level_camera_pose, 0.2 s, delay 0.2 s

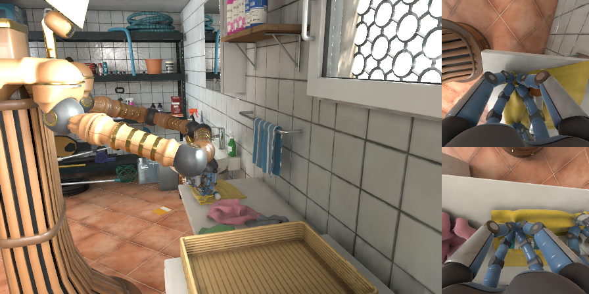R -85 572 1380, 0 100 0, 43 0 90, 2, tips 0 -11 179, 9 0 178, -1 11 178, -13 3 180. L -142 587 1531, -1 100 0, 43 0 90, 10, tips 0 15 178, 15 0 178, 0 -14 177, -16 -1 177. Base. Camera 611, 0 25 97, 100 1 0
R479643595500600500543500590002t500500500i500500500m500500500r500500500 L464647633499600500543500590010t500500500i500500500m500500500r500500500 B500500500

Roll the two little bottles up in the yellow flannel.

R479641595500600500543500590000t500515491i478499486m501479487r524497485 L464644632499600500543500590000t500482488i471499480m500526483r526501483
